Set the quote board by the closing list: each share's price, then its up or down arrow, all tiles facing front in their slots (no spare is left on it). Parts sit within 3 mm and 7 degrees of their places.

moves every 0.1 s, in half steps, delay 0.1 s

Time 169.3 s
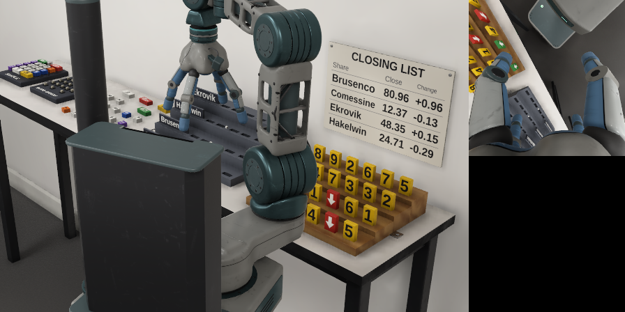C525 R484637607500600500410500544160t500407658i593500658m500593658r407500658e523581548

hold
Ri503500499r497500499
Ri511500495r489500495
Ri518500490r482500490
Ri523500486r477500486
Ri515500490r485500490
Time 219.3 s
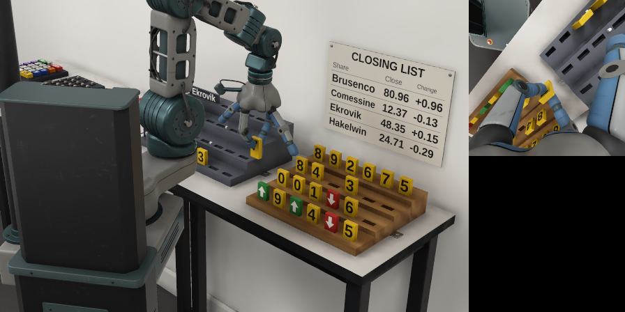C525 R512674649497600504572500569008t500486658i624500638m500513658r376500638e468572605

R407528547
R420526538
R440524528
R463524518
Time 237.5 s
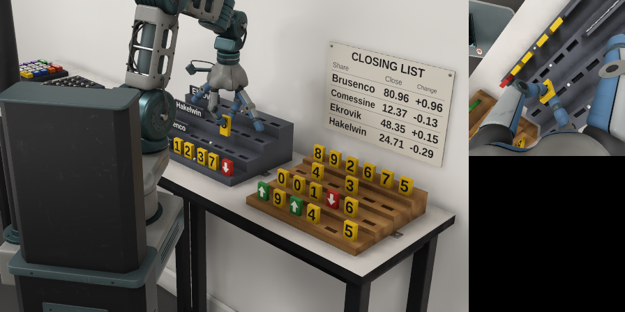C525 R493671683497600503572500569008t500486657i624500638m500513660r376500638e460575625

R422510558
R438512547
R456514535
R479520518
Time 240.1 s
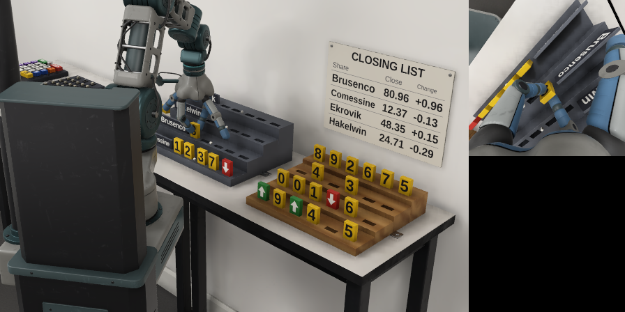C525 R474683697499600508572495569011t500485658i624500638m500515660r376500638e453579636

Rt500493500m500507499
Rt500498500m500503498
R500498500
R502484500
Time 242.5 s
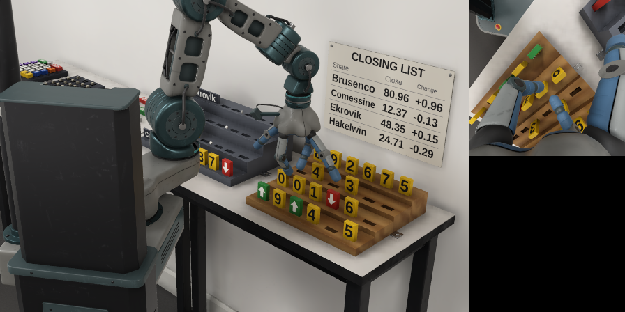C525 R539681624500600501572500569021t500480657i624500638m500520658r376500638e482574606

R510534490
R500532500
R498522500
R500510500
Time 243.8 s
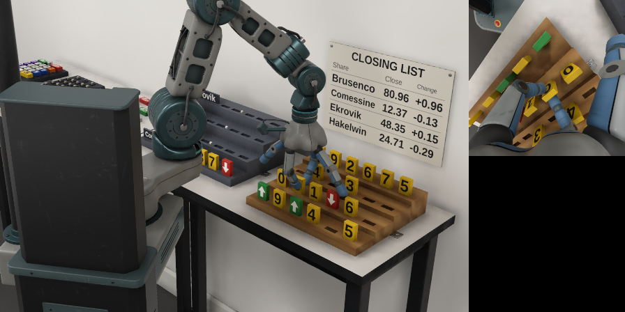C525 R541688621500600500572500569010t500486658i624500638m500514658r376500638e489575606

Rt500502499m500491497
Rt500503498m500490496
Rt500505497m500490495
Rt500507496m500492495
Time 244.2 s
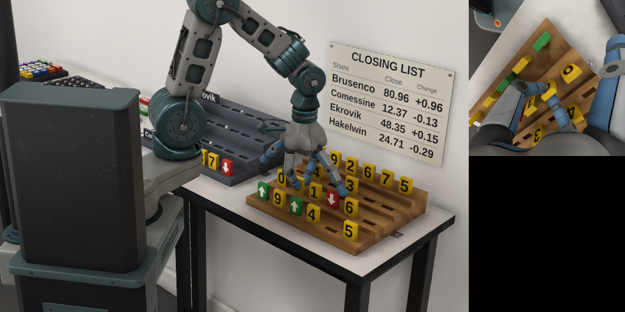C525 R541688621500600500572500569008t500484658i624500638m500511658r376500638e489575606

hold
hold
hold
R500486500
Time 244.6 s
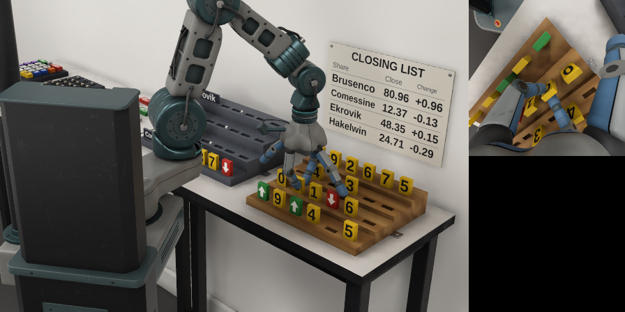C525 R541688621500600500572500569008t500486657i624500638m500512658r376500638e489575606

R500470500
R498450500
R496436503e461492498
R487424515
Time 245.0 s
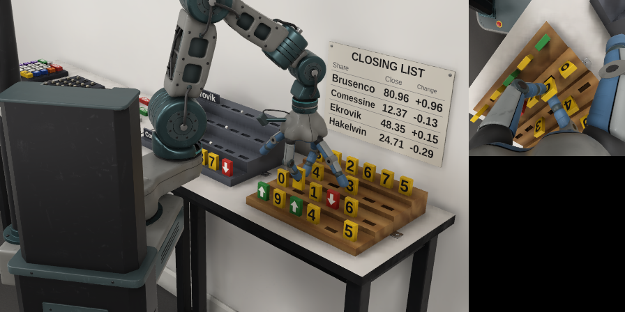C525 R541680621500600500572499569008t500486657i624500638m500512658r376500638e485574604

R474422532
R455440552
R439466571
R431488581
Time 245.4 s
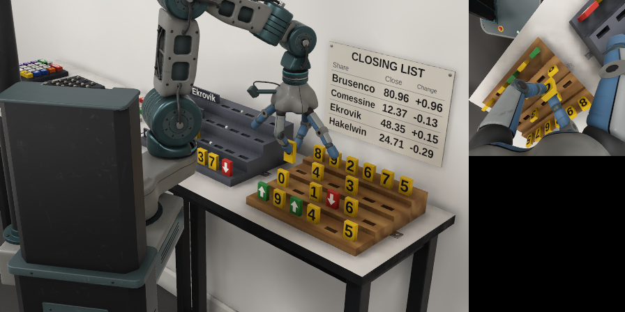C525 R534666630501600500572499569008t500486657i624500638m500512658r376500638e473573605

R429504584
R429510582
R429512582
R429512582
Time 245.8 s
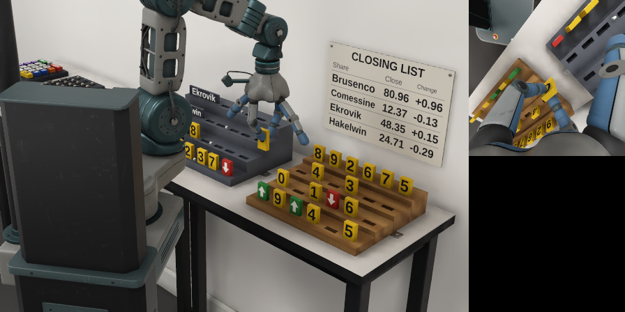C525 R519667647501600500572500569008t500486657i624500638m500512658r376500638e465572609

R431512581
R431512581
R429512584
R429512584
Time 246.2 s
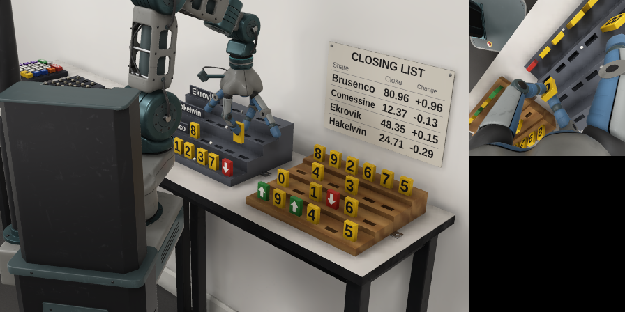C525 R503669665500600500572500569008t500486657i624500638m500512658r376500638e460573615

R431512581
R435512574
R440514567
R453516552
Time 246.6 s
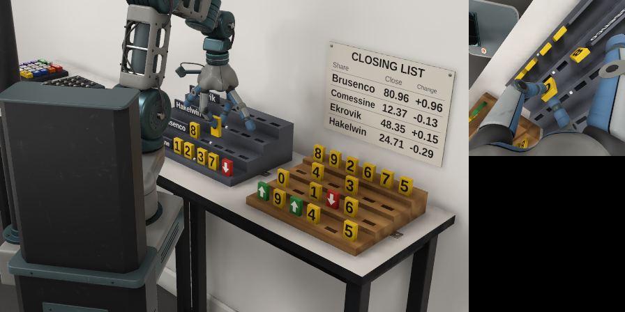C525 R489672681500600500572500569008t500486657i624500638m500512658r376500638e456575624

R467518537
R484520522
R495520507
R500512500
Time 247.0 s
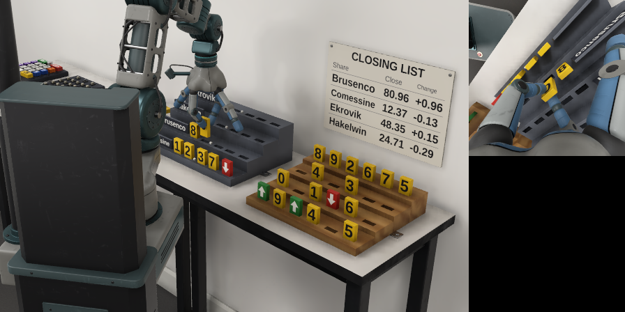C525 R483676688500600500572500569008t500486657i624500638m500512658r376500638e455577631

hold
hold
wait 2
R500508502
R500514502
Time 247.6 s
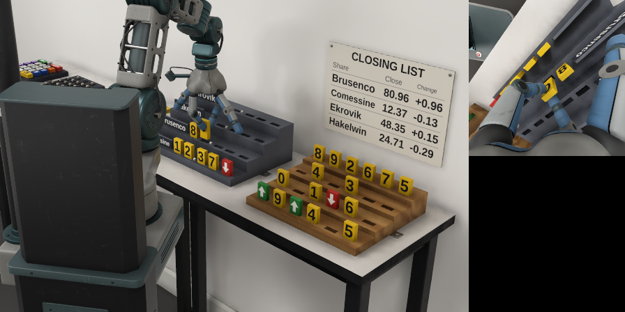C525 R483677688500600500572500569008t500486657i624500638m500512658r376500638e455577631

R500516502
R502516500
R502518500
R500518500
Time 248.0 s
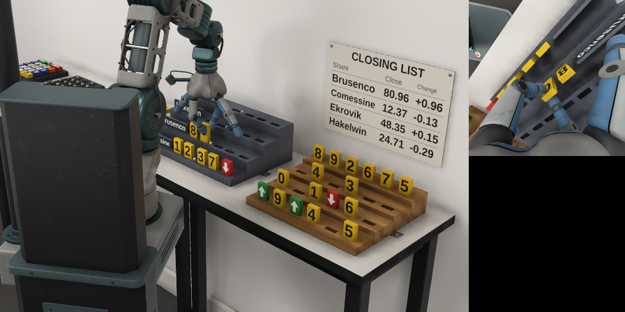C525 R483680688500600500572500569008t500486657i624500638m500512658r376500638e456578633

R500512500
hold
R500500500
hold
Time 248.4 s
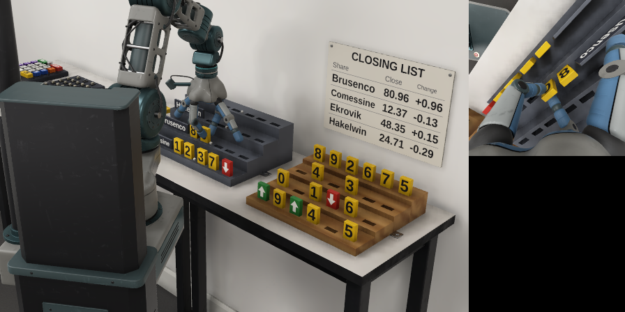C525 R483683688500600500572500569008t500486657i624500638m500512658r376500638e457578634

Rt500500501m500499500
R500500500t500501500m500499500
R500502500t500499500m500501500
Rt500497499m500503499
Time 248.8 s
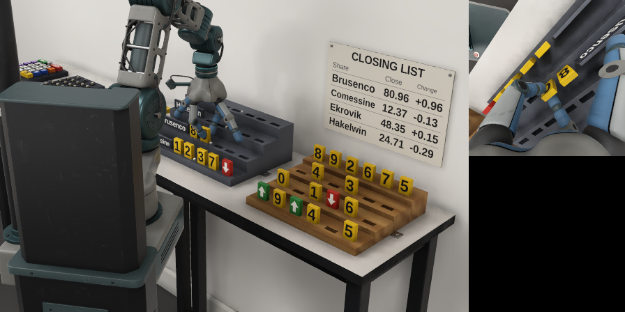C525 R483683689500600500572500569009t500485658i624500638m500513659r376500638e457578634

Rt500495499m500505499
Rt500494500m500508499
Rt500498500m500505500
R500498500
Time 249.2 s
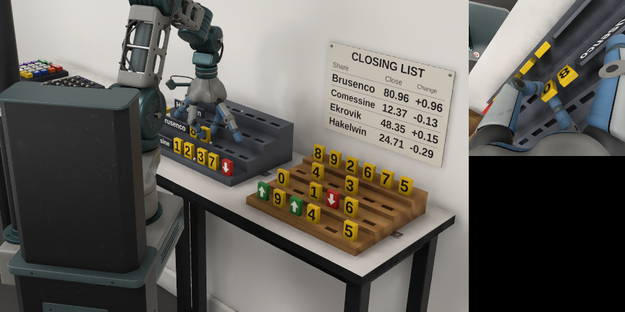C525 R483683689500600500572500569018t500480657i624500638m500518658r376500638e457578634

R500486500t500501500
R502472498
R506456489
R516448476
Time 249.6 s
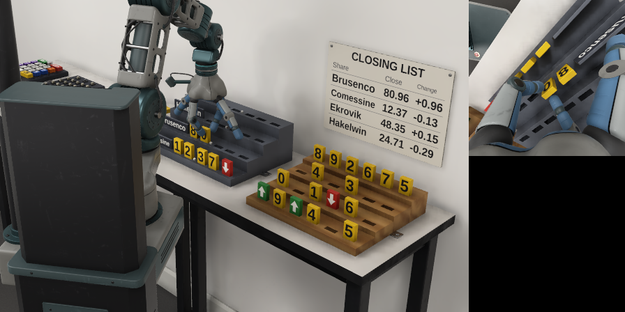C525 R483680688500600500572500569021t500480657i624500638m500520658r376500638e456578633

R531456449498500500500
R544472424
R549492409498500498500
R553506406
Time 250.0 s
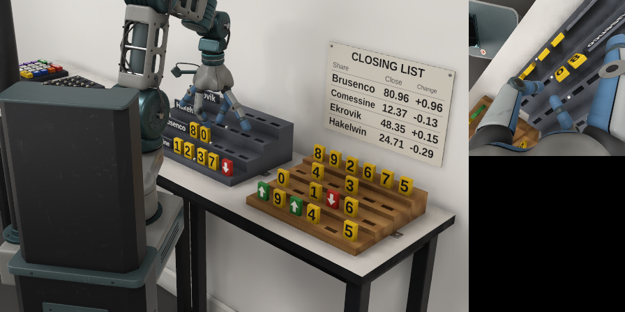C525 R489672678500600500572500569021t500480657i624500638m500520658r376500638e455574623

R553512406498500498500
R553516406
R553516406496500499500
R553516408
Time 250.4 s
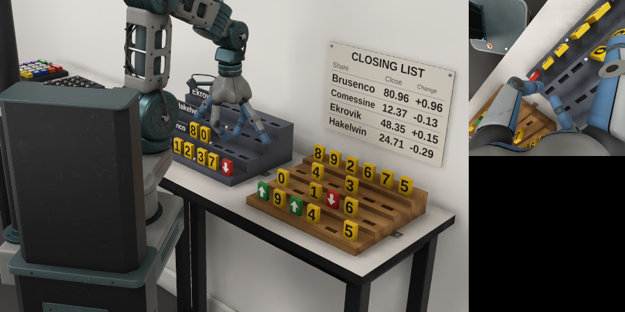C525 R500674658501600500572499570021t500480657i624500638m500520658r376500638e457572613

R553516408
R553516406498502498500
R553516406
R553516406498500498500
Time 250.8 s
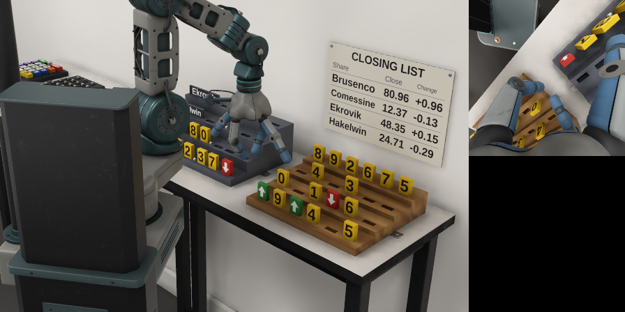C525 R512677638502600498572500570021t500480657i624500638m500520658r376500638e460572607

R551518408498500498500
R550520413e528502498
R540524427498500498500e529502511
R530526445e531502512
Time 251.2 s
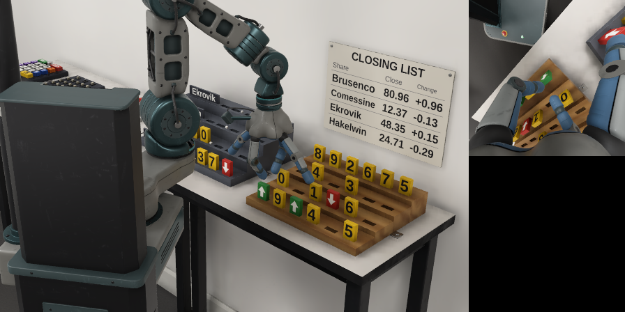C525 R523681618503600497572500570021t500480657i624500638m500520658r376500638e466572603

R516530470e529502513
R506534491e525504513
R500528502e516506511
R498520502e510504508
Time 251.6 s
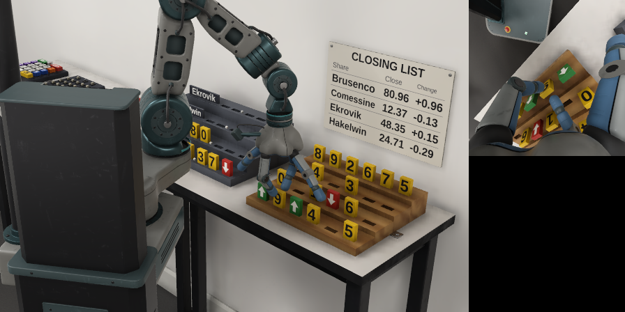C525 R527688611503600497572500570021t500480657i624500638m500520658r376500638e473573606

R500510500
R500504500500500498500
hold
hold
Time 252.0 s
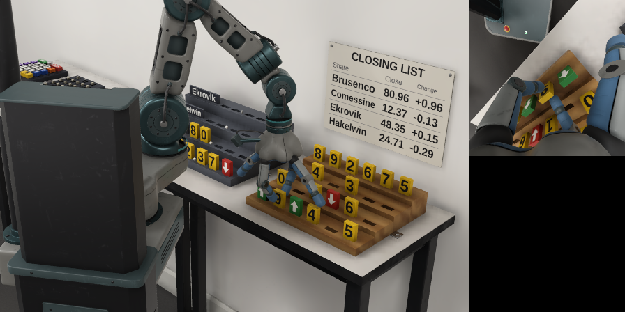C525 R527691611503600496572500570021t500480657i624500638m500520658r376500638e475574607

Rt500506500m500494500
hold
Rm500494500
Rm500495500
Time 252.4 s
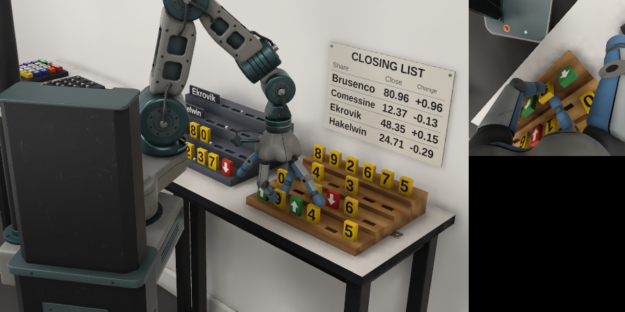C525 R527690611504600496572500570013t500484657i624500638m500517658r376500638e474574607

Rm500496499
Rt500502500m500493499
Rm500492498
Rt500504500m500491498
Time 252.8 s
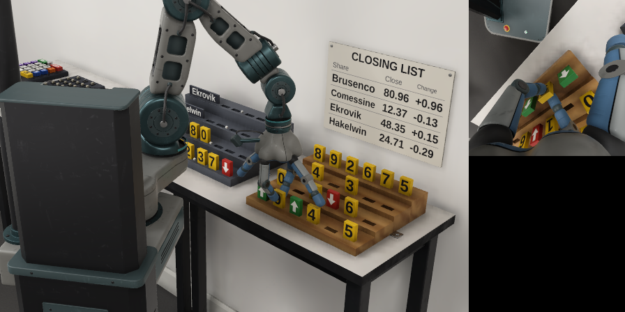C525 R527690611504600496572500570009t500485658i624500638m500514658r376500638e474574607

Rt500505499m500491496
Rt500506498
Rt500506496m500495497
hold
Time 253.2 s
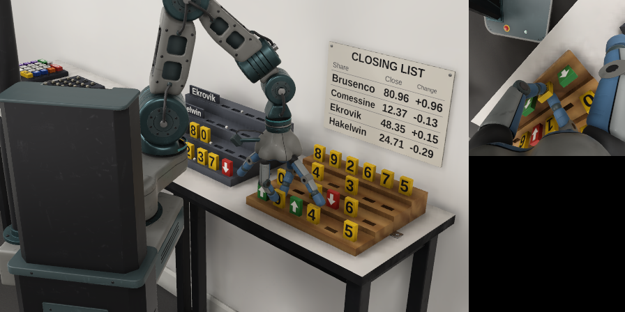C525 R527690611504600496572500570008t500486659i624500638m500512659r376500638e474574607

R500498500
R500486500
R500472500
R500452500
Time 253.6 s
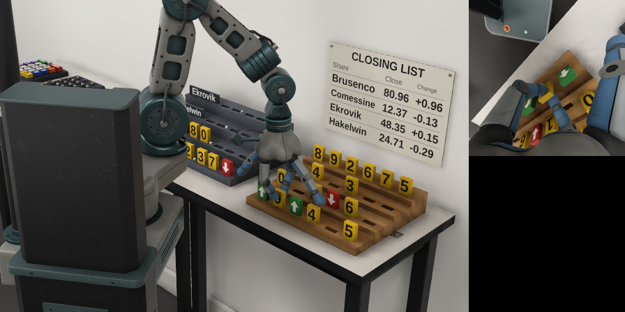C525 R527689611504600496572500570008t500487657i624500638m500513659r376500638e473574607

R498434502
R489422518
R481422538
R468440564
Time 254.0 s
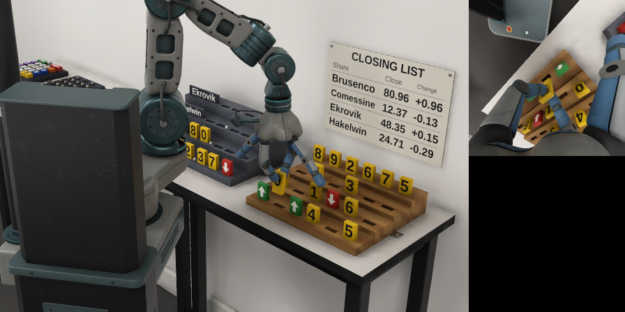C525 R526676612504600497572499570008t500487657i624500638m500514659r376500638e463572606

R456464584
R450488596
R450502598
R450508598
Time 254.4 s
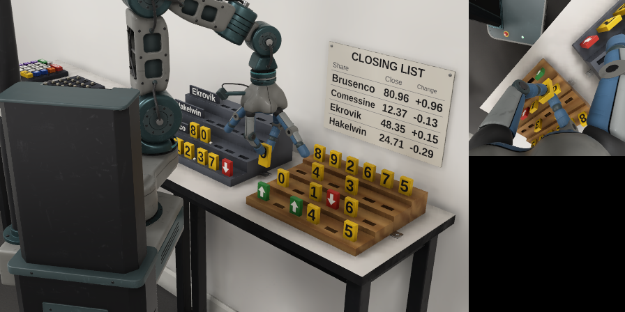C525 R518667629504600496572500569008t500487657i624500638m500514659r376500638e454572607

R450510598
R448510598
R450510598
R450510596
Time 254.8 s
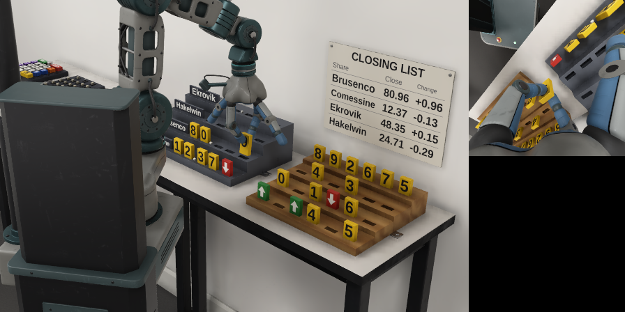C525 R506669649504600496572500569008t500487657i624500638m500514659r376500638e453573613

R452510595
R455510591
R459512582
R466514564
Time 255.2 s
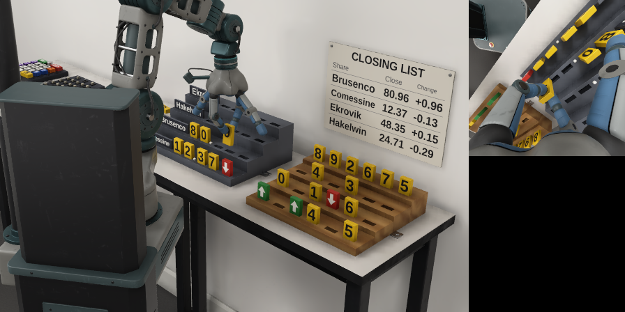C525 R496672670504600496572500569008t500487657i624500638m500514659r376500638e453574622

R476516544
R488520523
R496520509
R500514500
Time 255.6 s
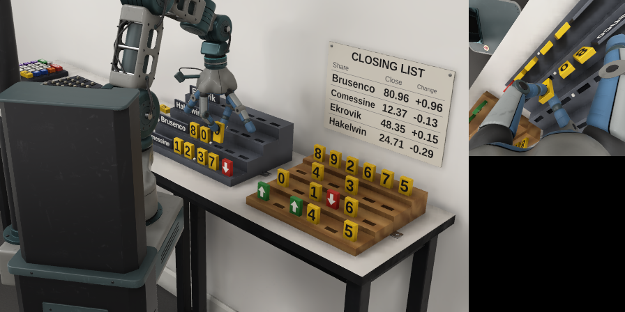C525 R490675680504600496572500569008t500487657i624500638m500514659r376500638e453577629

hold
hold
hold
hold
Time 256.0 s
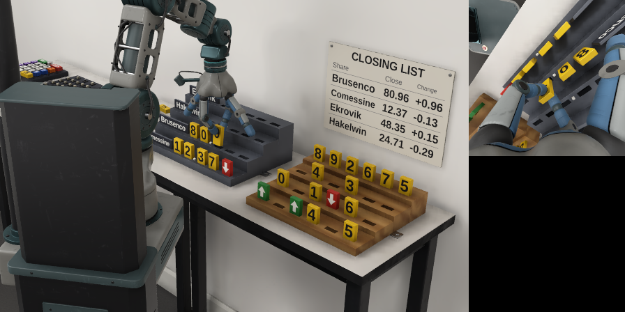C525 R490677680504600496572500570008t500487657i624500638m500514659r376500638e453577630

hold
R500502500504500497500
R500504500507500495500
R498506500507500493500
R498506500507498493500
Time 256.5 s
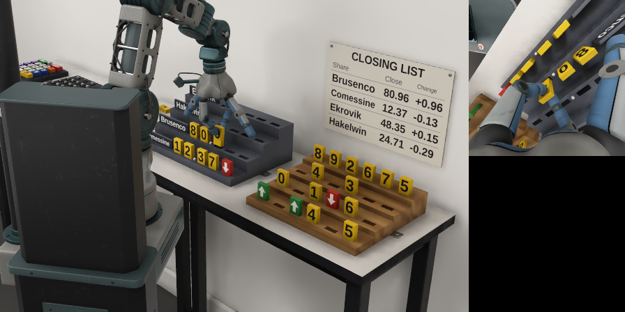C525 R490678680506600499572496569008t500487657i624500638m500514659r376500638e452576629

R500510500
R500514500
R500518500
R500518500
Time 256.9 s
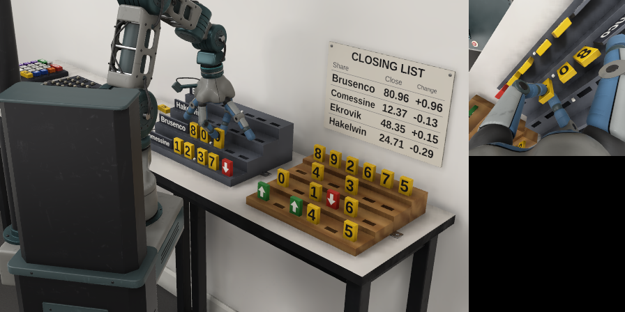C525 R490680680509600502571492570008t500487657i624500638m500514659r376500638e451576628

R500512500
hold
hold
hold
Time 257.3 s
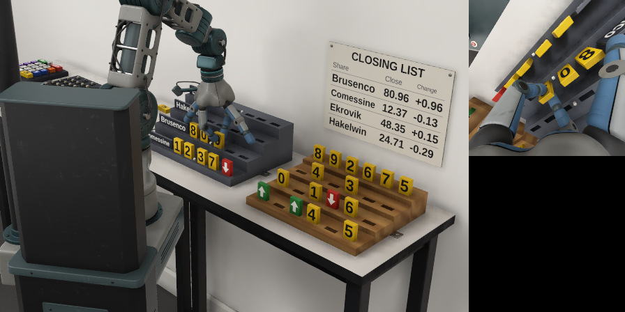C525 R490682680509600502571492570008t500487657i624500638m500514659r376500638e452577629

R500500500t500499500m500499499
R500502500t500501500m500499500
Rt500498500m500502500
Rt500496500m500504500
